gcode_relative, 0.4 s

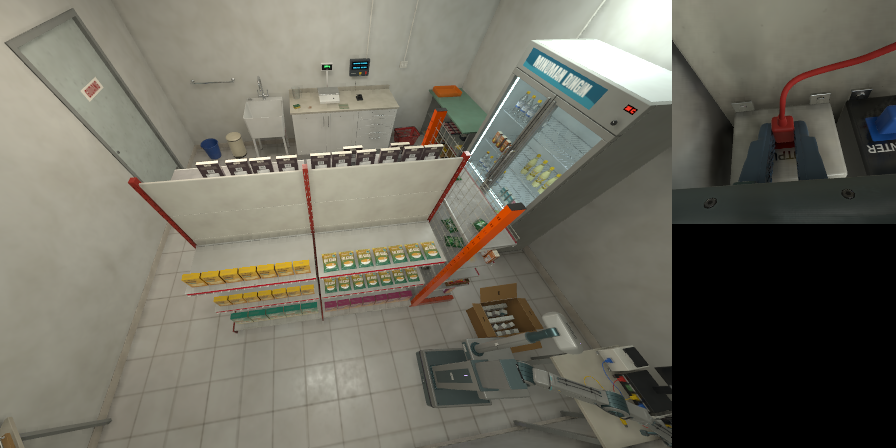R 822 -297 44, 61 8 -79, -10 99 3, 17. Base. Camera -1114 7 1804, 4 57 -82, 100 -4 2

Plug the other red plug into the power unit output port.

G91 G1 X-5.7 Y-0.1 Z-0.1 A0.0 B0.0 C0.0 S0.0
